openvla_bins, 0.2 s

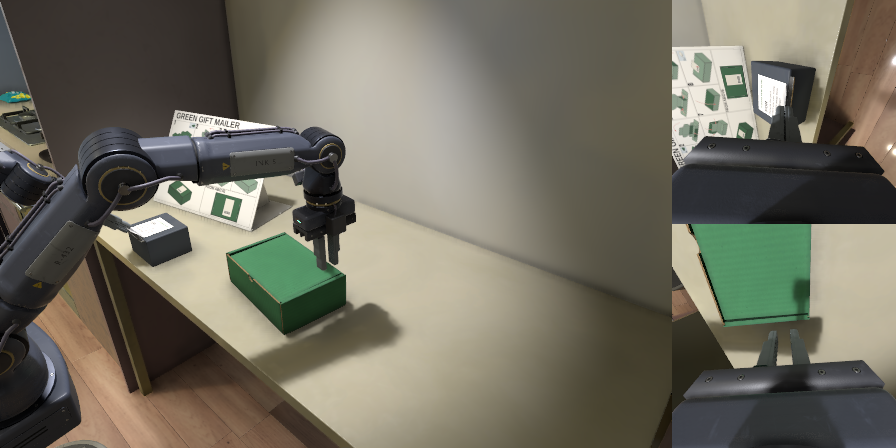R -16 70 871, 5 88 48, 79 -32 52, 18. L -511 6 1082, 52 39 76, -49 87 -11, 0. Base. Camera 599, -2 -89 -46

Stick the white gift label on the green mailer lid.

128 128 128 128 128 128 41 128 128 128 128 128 128 0 128 128 128
